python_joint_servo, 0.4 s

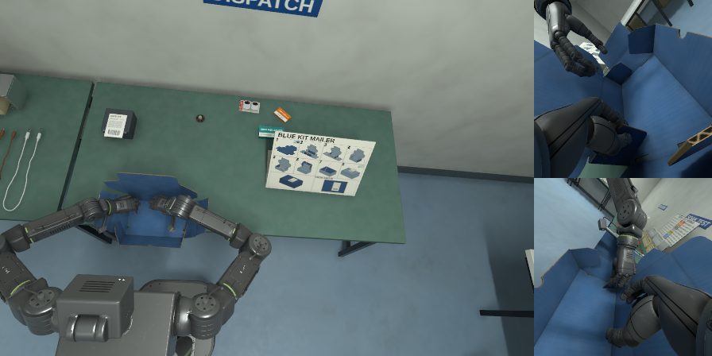R joints 49 33 -63 115 59 -65 0, 433 7 931, 3 4 -100, 35 93 5, 50, tips 13 12 104, 17 74 106, 3 76 105, -11 74 102, -23 74 92. L joints 53 58 -82 112 65 -33 -20, 458 142 848, 23 -1 -97, -32 95 -8, 0, tips 13 -37 103, 18 -48 107, 4 -47 106, -10 -47 101, -17 -29 86. Torso joints 747. Base. Camera 96 -260 2227, 36 -10 -93, 3 -99 12
right.servo_j([0.862, 0.575, -1.097, 2.006, 1.032, -1.136, 0.006])
right.gripper.move(0.050)
right.move_thumb(0.013, 0.012, 0.104)
right.move_index(0.017, 0.074, 0.106)
right.move_middle(0.003, 0.076, 0.105)
right.move_ring(-0.011, 0.074, 0.102)
right.move_little(-0.023, 0.074, 0.092)
left.servo_j([0.929, 1.011, -1.429, 1.951, 1.130, -0.573, -0.356])
left.gripper.move(0.000)
left.move_thumb(0.013, -0.037, 0.103)
left.move_index(0.018, -0.048, 0.107)
left.move_middle(0.004, -0.047, 0.106)
left.move_ring(-0.010, -0.047, 0.101)
left.move_little(-0.017, -0.029, 0.086)
torso.move(0.747)
base.move(0.000, 0.000, 0.000)

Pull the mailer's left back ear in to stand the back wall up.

right.servo_j([0.817, 0.886, -0.938, 2.168, 1.201, -1.098, -0.001])
right.gripper.move(0.053)
right.move_thumb(0.013, 0.006, 0.104)
right.move_index(0.017, 0.073, 0.106)
right.move_middle(0.003, 0.073, 0.105)
right.move_ring(-0.011, 0.072, 0.102)
left.servo_j([0.935, 0.985, -1.449, 1.906, 1.190, -0.582, -0.407])
left.move_thumb(0.015, -0.051, 0.096)
left.move_index(0.017, -0.034, 0.101)
left.move_middle(0.004, -0.040, 0.103)
left.move_little(-0.023, -0.041, 0.092)
torso.move(0.746)
